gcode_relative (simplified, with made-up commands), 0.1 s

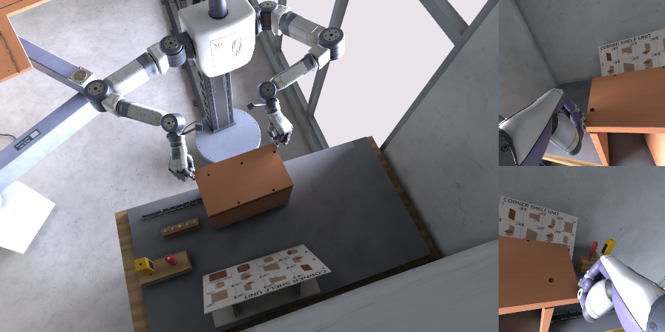R 567 -372 216, 44 15 -89, 77 -58 28, 0, tips 21 44 80, 17 47 124, 6 43 74, -10 40 66, -22 39 60. L 595 -19 219, 36 -29 -89, -91 -31 -27, 0, tips 21 -44 80, 17 -47 124, 6 -44 74, -10 -40 66, -22 -38 59. Base. Camera 1126 -419 1412, -38 20 -90, 46 89 0

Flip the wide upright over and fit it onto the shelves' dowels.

G4 P0
